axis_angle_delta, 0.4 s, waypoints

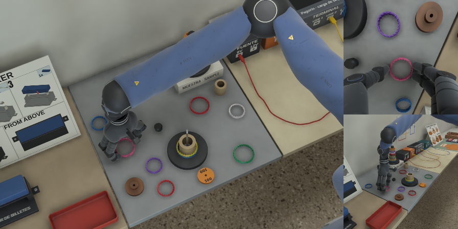R 766 194 25, 0 1 -100, 0 100 1, 57, tips 0 -40 176, 15 39 178, -15 39 178. Base. Camera 46 493 1584, 40 -27 -88, -61 -79 -3

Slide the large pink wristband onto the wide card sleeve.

position: -0.3 -0.2 7.4; gripper: 4.1; thumb: 0.0 0.3 0.0; index: 0.0 -0.2 0.0; middle: 0.0 -0.3 0.0
base: 0.0 0.0 0.0
